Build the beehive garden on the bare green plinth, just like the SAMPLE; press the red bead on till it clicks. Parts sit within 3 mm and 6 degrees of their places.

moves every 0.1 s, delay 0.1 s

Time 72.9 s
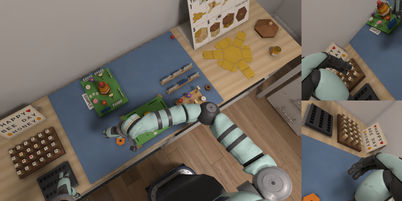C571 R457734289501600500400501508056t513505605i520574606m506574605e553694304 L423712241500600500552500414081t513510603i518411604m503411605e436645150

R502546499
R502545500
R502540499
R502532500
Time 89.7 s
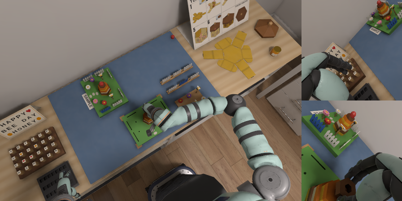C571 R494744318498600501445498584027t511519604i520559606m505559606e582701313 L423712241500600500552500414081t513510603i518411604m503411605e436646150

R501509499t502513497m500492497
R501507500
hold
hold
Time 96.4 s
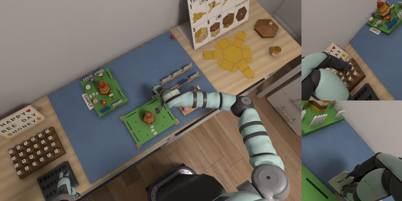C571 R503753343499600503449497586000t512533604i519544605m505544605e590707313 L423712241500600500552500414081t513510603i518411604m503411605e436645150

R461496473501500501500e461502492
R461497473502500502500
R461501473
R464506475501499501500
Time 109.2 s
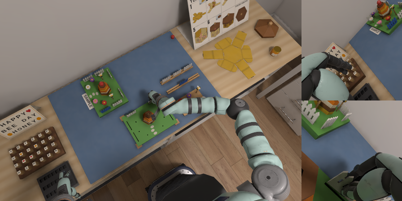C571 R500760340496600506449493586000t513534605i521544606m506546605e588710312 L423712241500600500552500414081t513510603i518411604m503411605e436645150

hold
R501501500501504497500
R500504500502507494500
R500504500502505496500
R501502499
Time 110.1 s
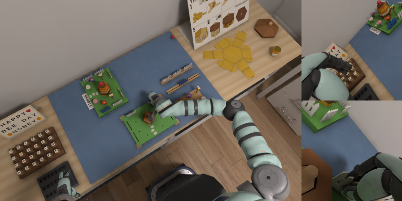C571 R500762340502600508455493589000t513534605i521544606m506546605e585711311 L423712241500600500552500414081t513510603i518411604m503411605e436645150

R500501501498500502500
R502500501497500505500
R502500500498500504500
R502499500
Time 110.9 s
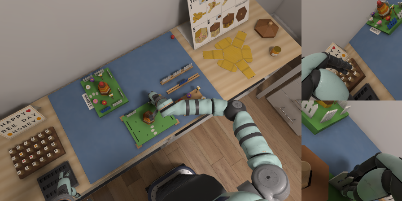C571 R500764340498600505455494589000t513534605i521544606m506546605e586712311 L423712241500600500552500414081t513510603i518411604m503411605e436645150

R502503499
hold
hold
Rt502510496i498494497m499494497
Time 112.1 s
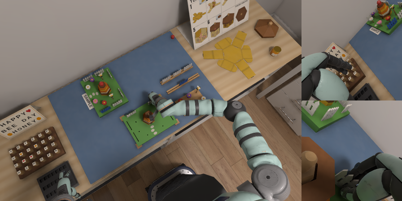C571 R500765340498600505455494589006t513531604i521550605m506551605e586713310 L423712241500600500552500414081t513510603i518411604m503411605e436645150

Rt500491500
R501498499
R501489499t500495501i499500500
R501478500t500498501
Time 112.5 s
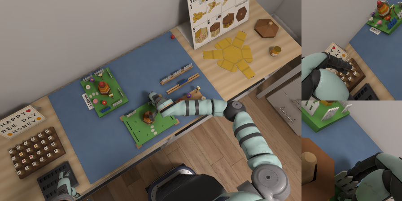C571 R500765340498600505455494589018t513523604i521553606m505553605e586713310 L423712241500600500552500414081t513510603i518411604m503411605e436645150

R503470504t500503501
R507467508499500500500t500504500e505481507
R514472521499499500500t500504500e510480508
R521479534498498499500
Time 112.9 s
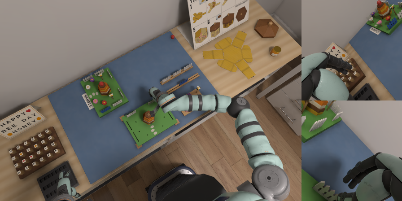C571 R502752343497600505455495589016t513524605i520553605m505553605e588707313 L423712241500600500552500414081t513510603i518411604m503411605e436645150

R525486540498497499500
R526492541498497499500
R526499541498498499500
R525504540499498499500
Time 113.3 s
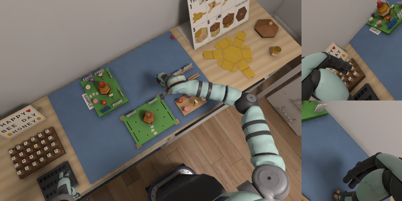C571 R512748361499600501451499587014t513526605i520553605m505553605e594701315 L423712241500600500552500414081t513510603i518411604m503411605e436645150

R518513529499498500500
R512520517500499500500
R506514508
hold
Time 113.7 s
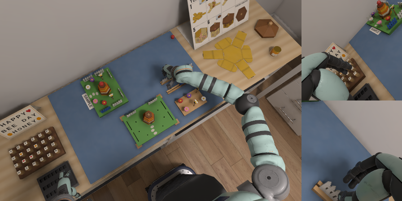C571 R519754373500600500449500586014t513526605i520553605m505553605e595702314 L423712241500600500552500414081t513510603i518411604m503411605e436645150

hold
R501498498500500500500
hold
hold
R501499500
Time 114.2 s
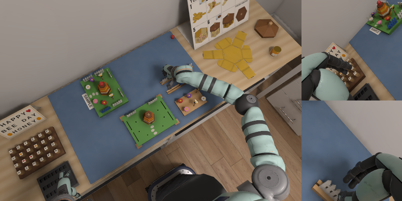C571 R519755373500600500449500586014t513526605i520553605m505553605e595703314 L423712241500600500552500414081t513510603i518411604m503411605e436645150

hold
R501502499i500499500m500499500
R501510500
R501515500t500501500
R500516500
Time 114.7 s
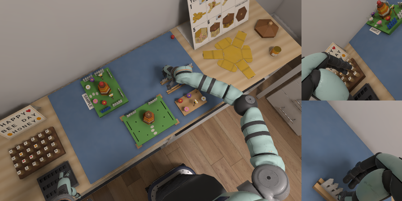C571 R520758373500600500449500586014t513526605i520552606m505552605e594704314 L423712241500600500552500414081t513510603i518411604m503411605e436645150

R500516500
R501515499
R501511498
R501504499
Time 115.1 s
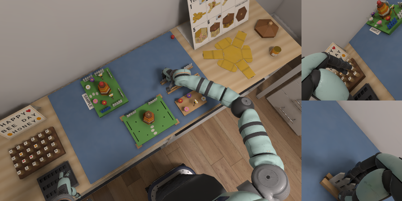C571 R519766373500600500449500586013t513527605i520552605m505552605e593708313 L423712241500600500552500414081t513510603i518411604m503411605e436645150

hold
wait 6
Rt500506500i500495500m500495500
hold
Rt500506500i500494500m500495500
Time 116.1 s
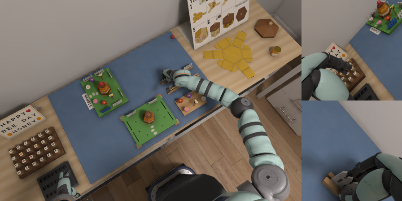C571 R519766373500600500449500586008t513529605i520550606m505550605e592709312 L423712241500600500552500414081t513510603i518411604m503411605e436645150

Rt500506500i500494500m500495500
R501490498i500494500m500495500
R500476498t500504499i500498499m500499499
R497464495500497500500t501509496i499496498m500497498
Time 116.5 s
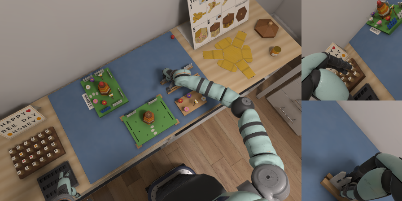C571 R519763373500600500449500586000t513532606i520545606m506545606e593708313 L423712241500600500552500414081t513510603i518411604m503411605e436645150

R492456487500491500500t502515493i498495497m499495496e505478506
R487459481500487500500t502516493i499496497
R483472476500484500500
R481484473500482501500
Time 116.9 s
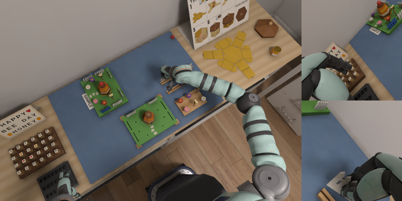C571 R514747367500600501437499578000t512534604i520544606m505546605e596700315 L423712241500600500552500414081t513510603i518411604m503411605e436645150

R480492473500481501500t502513495
R480496473500481501500
R480498472500481501500
R480498472500481501500
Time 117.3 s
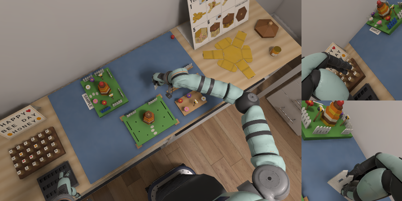C571 R505744355499600501417498556000t513535604i520545605m505546605e594700315 L423712241500600500552500414081t513510603i518411604m503411605e436646150

R480498473500481501500
R480499472500481501500
R481499473500482501500
R481498473499482501500
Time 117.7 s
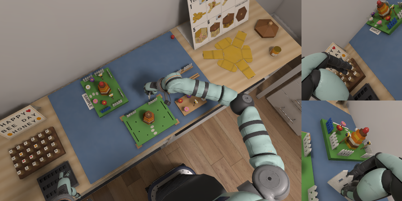C571 R496744343498600501405497530000t513535604i520545605m505546605e590702314 L423712241500600500552500414081t513510603i518411604m503411605e436645150

R481498473499481501500
R481499473500481502500i498493497m500494497
R481499473500482502500
R481499473500482501500
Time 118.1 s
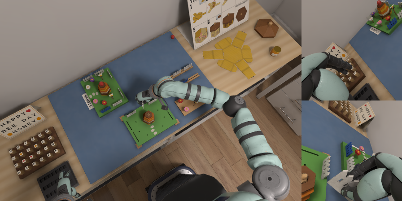C571 R486744331495600500400495501000t513535604i520545605m505546605e583704313 L423712241500600500552500414081t513510603i518411604m503411605e436645150

R480498473499481501500
R480499473499481501500
R481502473500482501500
R481508474500482501500
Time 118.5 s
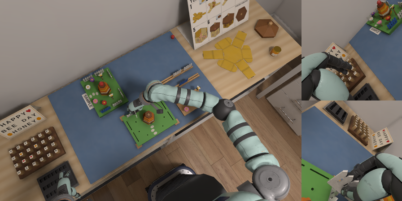C571 R477745319495600498404494473000t513535604i520545605m506546605e572705310 L423712241500600500552500414081t513510603i518411604m503411605e436645150

R481517474500482501500
R486526479500486501500
R492533487500492500500
R497527494500496500500
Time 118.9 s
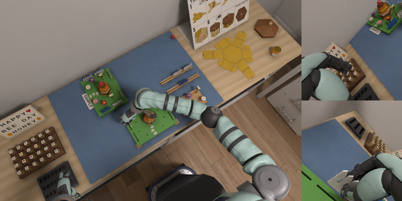C571 R469755310495600496413493451000t513535604i520545605m506546605e561709303 L423712241500600500552500414081t513510603i518411604m503411605e436645150

R501512497
hold
hold
hold
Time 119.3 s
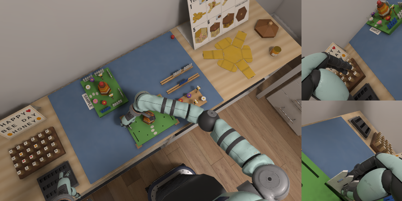C571 R468760309495600496414493449000t513535604i520545605m506546605e558713300 L423712241500600500552500414081t513510603i518411604m503411605e436645150

R501500499502503502500
R501502499503506504500
R502503499502505503500
R502503500
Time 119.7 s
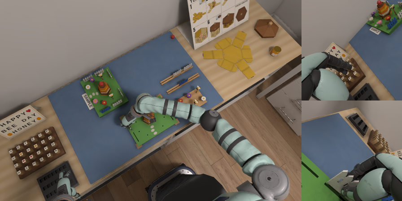C571 R468761309491600499412492453000t513535604i520545605m506546605e561714301 L423712241500600500552500414081t513510603i518411604m503411605e436645150

R503502500t503513495
R504500501
R504500499
R502500497
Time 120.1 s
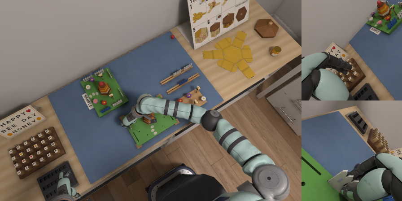C571 R469763309491600500412492454000t513535604i520545605m506546605e562715301 L423712241500600500552500414081t513510603i518411604m503411605e436645150

R500500499498500498500
R500501500495500497500
R500500500496500498500
hold
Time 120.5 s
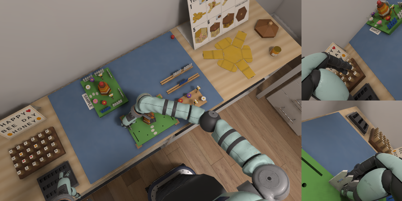C571 R469764309494600495411492455000t513535604i520545605m506546605e560715300 L423712241500600500552500414081t513510603i518411604m503411605e436645150

hold
R502498499
R502499499
R501502500
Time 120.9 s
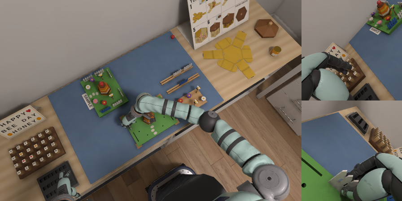C571 R469764309494600495411492455000t513535604i520545605m506546605e559715300 L423712241500600500552500414081t513510603i518411604m503411605e436645150

R501505500
hold
hold
Rt502510497i499495498m499495498
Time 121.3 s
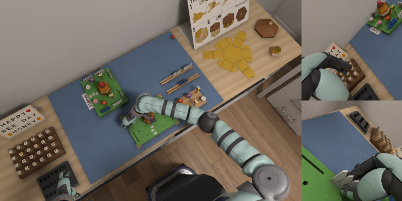C571 R468765309494600495411492454000t513535604i520545605m506546605e559715299 L423712241500600500552500414081t513510603i518411604m503411605e436645150

Rt501503499i500498499m500498499
Rt500499500i500501500m500501500
Rt500499500i500501500m500501500
Rt500498500i500502500m500502500
Rt500497500i500502500m500502500
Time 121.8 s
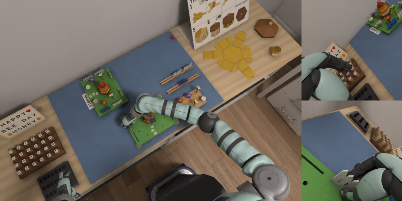C571 R468765309494600495411492454001t513533604i520547605m505548605e559715299 L423712241500600500552500414081t513510603i518411604m503411605e436645150

Rt500494500i500505500m500505500
Rt500492500
Rt500492500m500503500
Rt500493500
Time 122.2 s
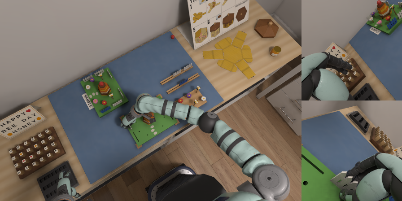C571 R468765309494600495411492455010t513529604i520551605m506552605e559715299 L423712241500600500552500414081t513510603i518411604m503411605e436645150

R501497499t500494501i500501500
R501488499
R502476500t500500501
R504465502500501500500t500503500e506483513
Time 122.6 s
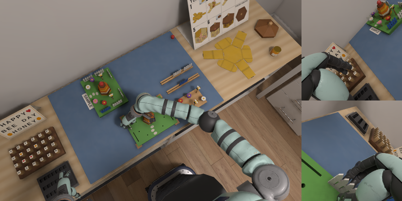C571 R468762309494600495411492455018t513522605i521552605m506553605e559715300 L423712241500600500552500414081t513510603i518411604m503411605e436645150

R508460506500504500500
R516466516500510500500
R525474526500515499500
R529484529500517499500
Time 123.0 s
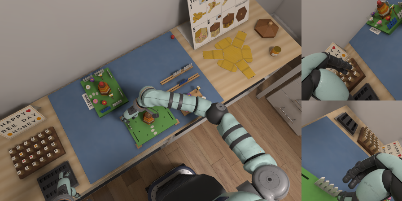C571 R473747314494600496407493465015t513525604i521552605m506553605e566708307 L423712241500600500552500414081t513510603i518411604m503411605e436645150

R529493530500518500500
R528498530500518499500
R529498530500518499500
R529499531500518499500
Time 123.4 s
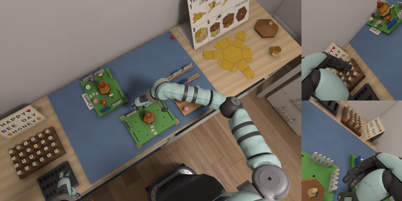C571 R486745328494600498401494492015t513525604i521552605m506553605e580705312 L423712241500600500552500414081t513510603i518411604m503411605e436645150

R529499531500518499500
R529498530500518499500
R529499530500519499500
R528499530501519499500
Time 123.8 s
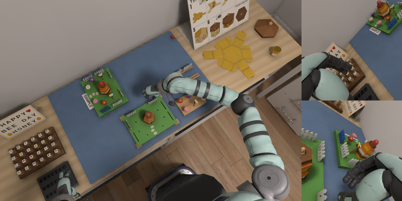C571 R499745342495600499402496520015t513525604i521552605m506553605e591703314 L423712241500600500552500414081t513510603i518411604m503411605e436645150

R528498530501518499500
R529498531500518499500
R529499531500518499500
R528499530500518499500
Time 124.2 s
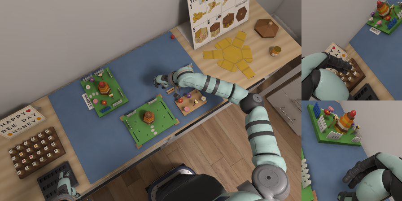C571 R511745356497600500412497547015t513525604i521552605m506553605e600701315 L423712241500600500552500414081t513510603i518411604m503411605e436645150

R528498530500519499500
R528498530500519498500
R528500530500518498500e503493501
R529504530500518499500
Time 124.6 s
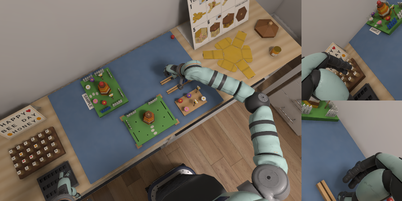C571 R523745369499600500429499570015t513525604i521552605m506553605e604699315 L423712241500600500552500414081t513510603i518411604m503411605e436645150

R527509529500517499500
R521519522500513499500
R514526513500509500500
R507517506501505500500
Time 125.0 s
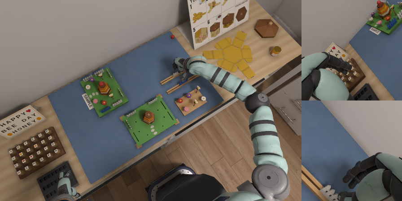C571 R534752381500600499446500584015t513525604i521552605m506553605e604699315 L423712241500600500552500414081t513510603i518411604m503411605e436645150

R502505501
hold
hold
hold
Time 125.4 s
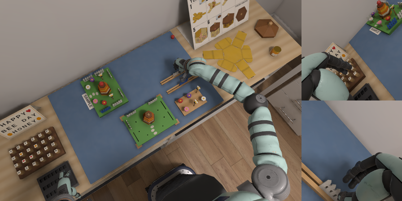C571 R535755382500600500449500586015t513525604i521552605m506553605e603701314 L423712241500600500552500414081t513510603i518411604m503411605e436645150

hold
R500506500t500502500i499499500m500499500
R500513501t500507498i499497499m500497499
R500516501t500501500i499500500m500499500
R500516500i500501500
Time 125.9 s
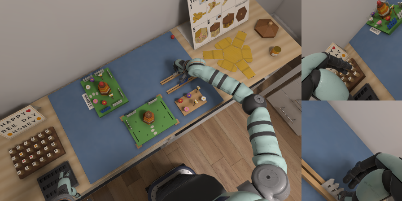C571 R535758382500600500449500586012t513527604i520551605m506552605e602703314 L423712241500600500552500414081t513510603i518411604m503411605e436645150

R501515499
R501514498m500501500
R501508499
hold
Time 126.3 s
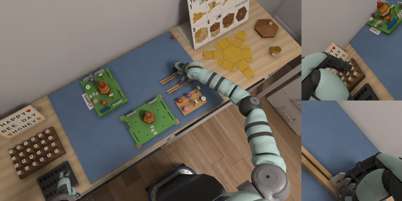C571 R535766382500600500449500586012t513527604i520552605m506551605e600707313 L423712241500600500552500414081t513510603i518411604m503411605e436645150

hold
hold
Rt500505500i500496500m500495500
hold
Ri500496500m500495500
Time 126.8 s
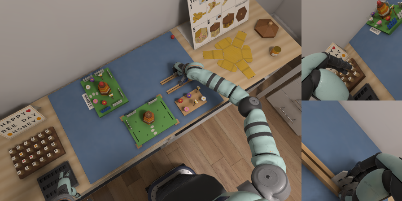C571 R535766382500600500449500586009t513529604i520551605m506550605e600707313 L423712241500600500552500414081t513510603i518411604m503411605e436645150

Rt500504500i500496500m500495500
Rt500504500i500496500m500495500
Rt500504500i500495500m500497500
Rt500501499m500499499
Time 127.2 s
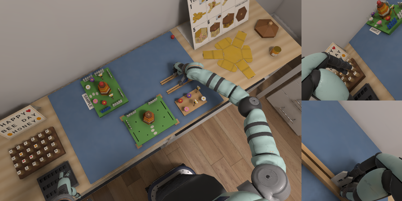C571 R535766382500600500449500586001t513532605i520546605m506545606e600707313 L423712241500600500552500414081t513510603i518411604m503411605e436645150

Rt500506498i499498499m499497498
Rt501511496i499497498m499494497
Rt501515494i499495497m499493496
R501490499m499493497
